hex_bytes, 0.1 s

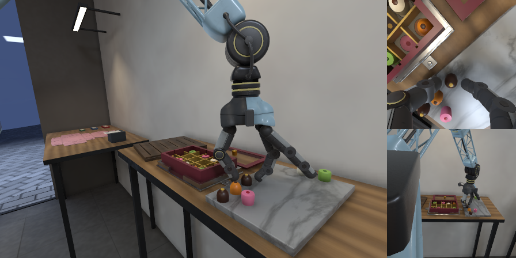R 114 188 421, 0 100 0, 99 0 -15, 33, tips 0 -29 176, 30 124 157, 0 27 178, -30 125 157. Camera 232, -1 18 98, 100 6 0

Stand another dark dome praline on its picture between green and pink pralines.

800801807800800800D628008138008008008008007ED800800800800
